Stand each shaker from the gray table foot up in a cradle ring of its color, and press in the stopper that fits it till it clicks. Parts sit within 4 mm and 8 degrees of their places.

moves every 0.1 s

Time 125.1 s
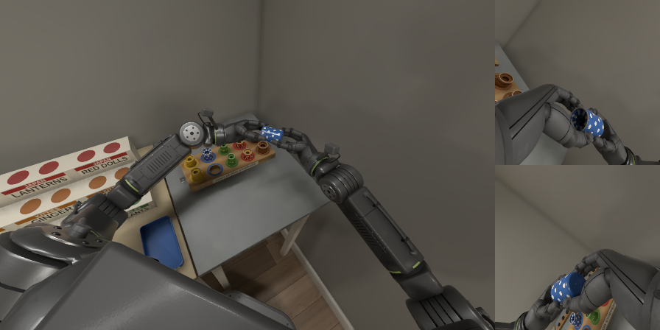C551 R522593353408500540539517590035t511513604i520560605m505560605r491536547l482535543e589611252 L513593357592499460461476411038t513488604i520438606m505437605r491466555l482467549e415606299 E522551

Lt501483497i499507498m500508498l501500498
Lr500500497
Li499508499m499509498l501500498
Rt501511498i500496499m500494498 Lt502484497i499508498r500500498l500500498
R501499498t501500500i500500501m500499500 Li499509498r500500498
R507499496t500499500i500501500m500501500 L493500501t502483497r500500498l500500498
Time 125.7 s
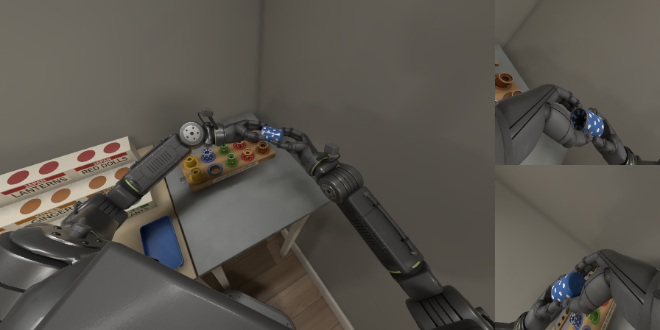C551 R522593353408500540539517590036t512512604i520561605m505560605r491536547l482535543e589611252 L513593357592499460461476411035t513486604i520439605m505438605r492466552l482467546e415606299 E522551

R516499492t500499500i500502500m500502500 L482500506501501501500t502482497r500500498
R523499489t499499500i500502500m500502500 L471504510503500507500t501481496m500509497r500500498l500499498
R526499488t500498500i500504500m500503500 L464509510507500516500t501480496i499509498r500500498
R521499490t500493500i500509500m500510500r500500503l501498502 L462515509510500524500m500510497r500499498l500499498
R513499493t501495500i500510500m500510500r501498505l500499504 L462518508513500530500
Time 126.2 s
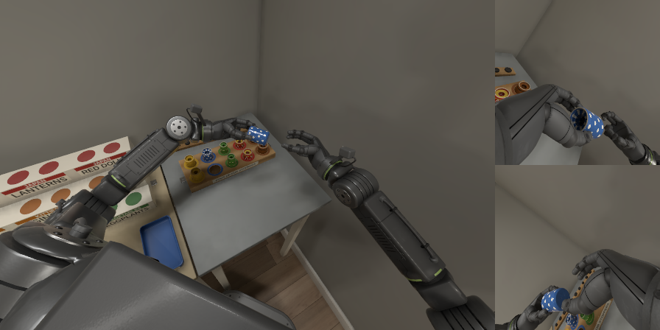C551 R530593350408500540539517590044t511508604i520566606m505565605r491536548l482534543e596609247 L502597360591514460464476410035t513486604i520439605m505438605r492466549l482466544e408601299 E522551

Rm500508500r500499503 L464519508514499532500
Rr500498504l500500502 L465520507514499534500t502479495i499510498r500499499l500499499
Rl500500503 L465521506514499534500
Rr500499503 L466521505514499534500t502478495m500511497
L466521506514499534500r500499499
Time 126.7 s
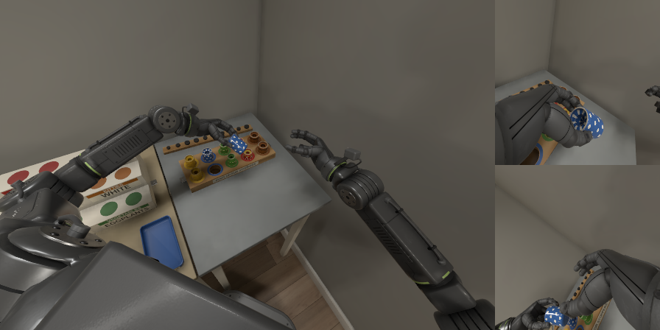C551 R532593349408500540539517590056t512505604i520573606m506573605r491534553l482533548e597608247 L487607364573560469475481405035t513486604i520439605m505438605r492465547l481465542e398587300 E522551

Rt500501500r500500502l500500501 L467521506514500534500
L467522506513500534500
Rl501500501 L469524505514499533500
L475529503514499533500
L483535502514499533500
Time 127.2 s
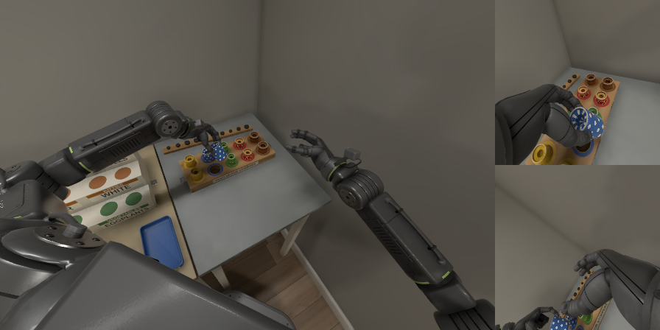C551 R532593349408500540539517590055t512505604i520573606m506573605r491534555l482533549e597608247 L472618367537592485484490402035t513486604i520439605m505438605r492464547l481465542e395580301 E522551

Rl500499501 L492539500513500532500
L499539499511499528500
L502531498509500521500
L503519497505500513500
L502508497503500506500
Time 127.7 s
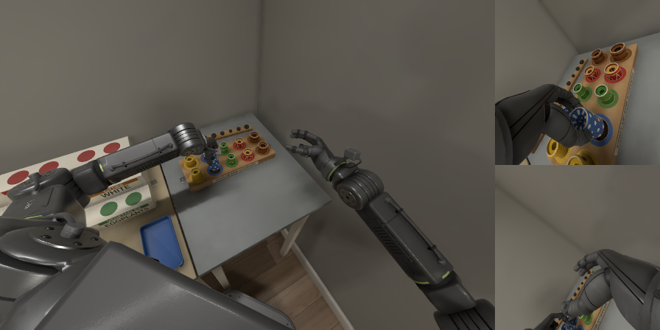C551 R531593349408500540539517590055t512506604i520573606m506573605r491534555l482532550e597608246 L469633368502600499486500401035t513486604i520439605m505438605r492464547l481465542e401588303 E522551

hold
hold
hold
L501503500500500502500
L501508501500500503500
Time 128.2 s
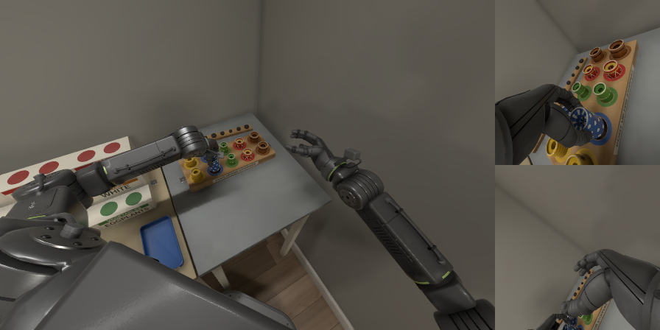C551 R531593349408500540539517590055t512506604i520573606m506573605r491534555l482532550e597608247 L469634368500600500486500401035t513486604i520439605m505438605r492464547l481465542e402589303 E522551

L501511501500500503500
L501513500
L501513499
L500513498
L500511498
